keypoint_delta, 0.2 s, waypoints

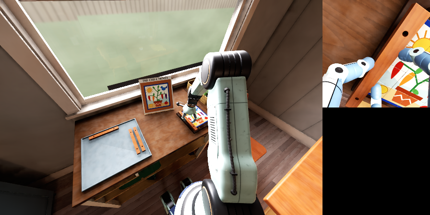R 195 660 514, -3 100 -2, 86 4 51, 50, tips 0 -12 148, 37 22 146, -38 21 147. Base. Camera 717, 0 72 69, 100 0 0

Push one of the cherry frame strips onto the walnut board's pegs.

R500501500512501507486500492t500508497i498495499m502494499 B500500500
